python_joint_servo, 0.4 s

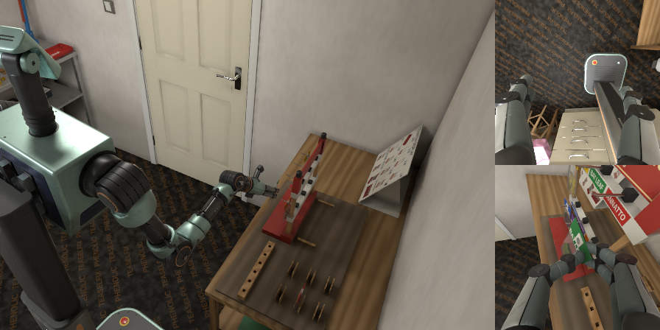R joints 10 9 95 -13 -57 100, 638 -356 263, 73 -30 -62, -19 -95 23, 0, tips 0 2 140, 12 17 147, -12 15 147. L joints -32 4 135 1 -103 89, 243 256 185, 0 4 -100, -5 -100 -4, 126, tips 0 75 145, 12 -74 147, -12 -74 147. Torso joints 916. Base. Camera -326 -819 1329, 64 39 -66, 55 -83 5
right.servo_j([0.172, 0.151, 1.652, -0.219, -0.991, 1.737])
right.gripper.move(0.000)
right.move_thumb(0.000, 0.002, 0.140)
right.move_index(0.012, 0.017, 0.147)
right.move_middle(-0.012, 0.015, 0.147)
left.servo_j([-0.552, 0.065, 2.351, 0.011, -1.799, 1.559])
left.gripper.move(0.126)
left.move_thumb(0.000, 0.075, 0.145)
left.move_index(0.012, -0.074, 0.147)
left.move_middle(-0.012, -0.074, 0.147)
torso.move(0.916)
base.move(0.000, 0.000, 0.000)

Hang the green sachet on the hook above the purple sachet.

right.servo_j([0.516, -0.012, 1.302, -0.445, -1.082, 1.754])
right.move_thumb(0.000, 0.004, 0.139)
right.move_index(0.012, 0.014, 0.146)
right.move_middle(-0.012, 0.011, 0.146)
left.servo_j([-0.554, 0.064, 2.353, 0.011, -1.798, 1.559])
